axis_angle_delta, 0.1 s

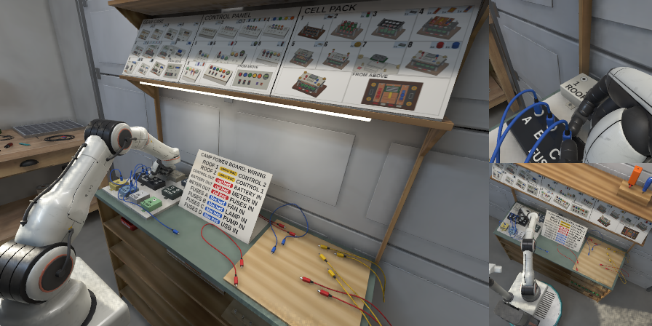R 681 484 50, -29 51 -81, 86 52 2, 1, tips 24 50 154, 26 79 157, 10 64 89, -14 61 79, -31 60 72. Base. Camera 11 -547 662, 78 48 -40, 55 -83 6

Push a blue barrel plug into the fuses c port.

position: 0.0 0.0 -0.1; rotation: -0.01 0.84 0.54 0.1; gripper: 0.3; thumb: 0.0 -0.1 0.0; index: 0.0 0.1 0.0; middle: 0.0 0.0 0.0; ring: -0.1 0.0 0.0; little: 0.1 0.0 0.0
base: 0.0 0.0 0.0
